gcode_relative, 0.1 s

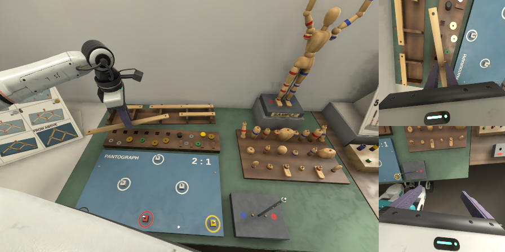R 280 -342 300, 0 0 -100, 0 -100 0, 128. L 462 353 117, 1 0 -100, -84 -54 -1, 19. Base. Head 16 50. Camera 144 22 566, 62 18 -76, 28 -96 0

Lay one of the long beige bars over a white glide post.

T2 G91 G1 X-21.2 Y-6.9 Z0.6 A0.0 B-0.1 C2.6 S0.0
